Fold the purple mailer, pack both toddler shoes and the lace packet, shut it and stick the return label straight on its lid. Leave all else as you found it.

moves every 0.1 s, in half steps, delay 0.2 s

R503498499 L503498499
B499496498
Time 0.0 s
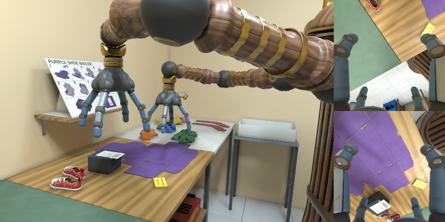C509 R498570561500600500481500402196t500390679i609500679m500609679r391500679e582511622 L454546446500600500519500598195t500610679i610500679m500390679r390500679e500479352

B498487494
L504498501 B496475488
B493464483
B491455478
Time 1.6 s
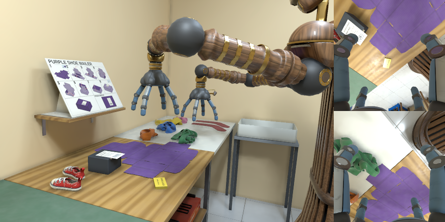C509 R547571637500600499462499407196t500390679i609500679m500609679r391500679e641511681 L482546534500600499538501593195t500610679i610500679m500390679r390500679e509479432

hold
hold
hold
hold
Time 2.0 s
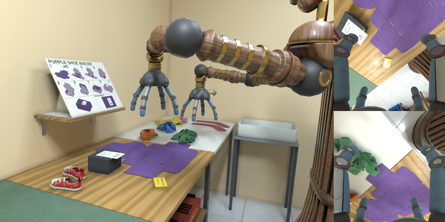C509 R547570636500600500462500407196t500390679i609500679m500609679r391500679e641511680 L481546533500600500538500593195t500610679i610500679m500390679r390500679e508479432

hold
hold
R501494498 L501494498
R503484499e494486498 L503484499e498488506
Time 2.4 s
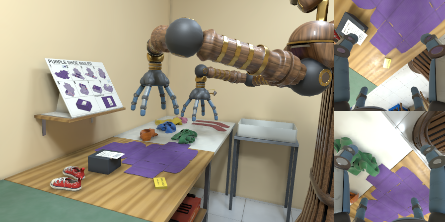C509 R547570637500600500462500407196t500390679i609500679m500609679r391500679e641511681 L482546533500600500538500593195t500610679i610500679m500390679r390500679e508479432

R503470499e494472498 L503470499e498474506
R503458499e494464498 L503460497e498466506
R501450496e494460500 L503452497e498462506
R501448496e492456499 L501448496e498458506
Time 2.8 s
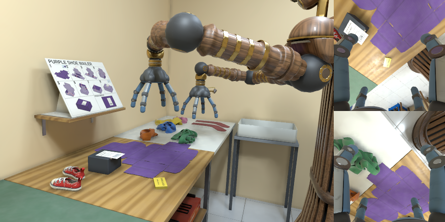C509 R547566637500600500462500407196t500390679i609500679m500609679r391500679e641507681 L481541533500600500538500593195t500610679i610500679m500390679r390500679e508475432

R501454498e494458500 L501454498e498460506
R501460498e494462498 L501460498e498464506
R501460498e494464498 L501460498e498466506
R501462498e494466498 L501462496e498466506
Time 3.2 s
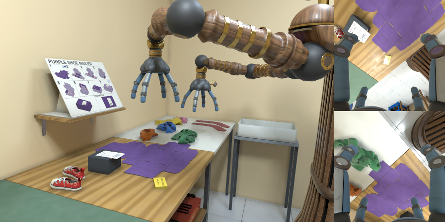C509 R547554637500600500462500407196t500390679i609500679m500609679r391500679e641495681 L482530533500600500538500593195t500610679i610500679m500390679r390500679e509463432

R503460499e494464498 L503462497e498466506
R503460497e494464498 L503460499e498466506
R501460496e494464498 L503460499e498468506
R501464498e494466498 L501464496e498470506
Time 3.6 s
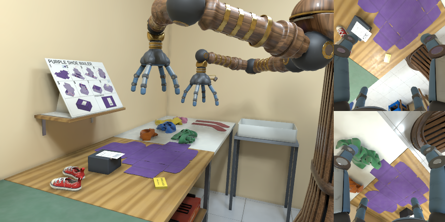C509 R547547637500600500462500407196t500390679i609500679m500609679r391500679e641489681 L482522533500600500538500593195t500610679i610500679m500390679r390500679e509457432

R501466498e494468498 L501466496e498470506
R501466498e494470498 L501466498e496470505
R503464497e494466498 L503464499e496468507
R503466497e494464498 L503468497e496468505
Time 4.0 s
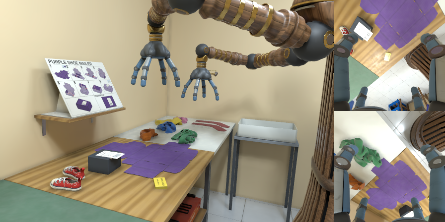C509 R547539637500600500462500407196t500390679i609500679m500609679r391500679e641481681 L481514533500600500538500593195t500610679i610500679m500390679r390500679e509449432

R503478499e494476498 L503480497e498476506
R501490498 L501492498e498494506
hold
hold
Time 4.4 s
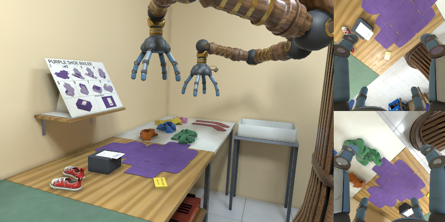C509 R547533637500600500462500407196t500390679i609500679m500609679r391500679e641474681 L482509533500600500538500593195t500610679i610500679m500390679r390500679e508441432

hold
hold
R503498497
L505498498
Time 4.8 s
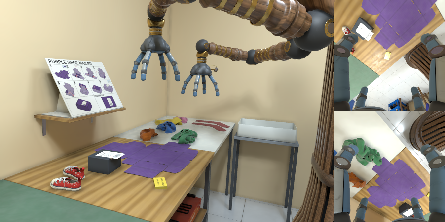C509 R547533637500600500462500407196t500390679i609500679m500609679r391500679e641473681 L481509533500600500538500593195t500610679i610500679m500390679r390500679e508441432

L506502500503498497500
L509506503506496494500
L515508505509494492500e498514495
L520510509511492491500e498514493
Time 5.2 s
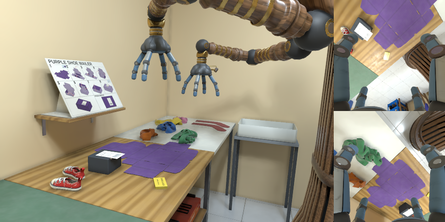C509 R547533637500600500462500407196t500390679i609500679m500609679r391500679e641473681 L482509534502600501536498593195t500610679i610500679m500390679r390500679e508442432

L526512511513490487500e499518491
L531514515516488484500e498530487
L534512518519484481500e499532483
L537510521520482477500e501532479
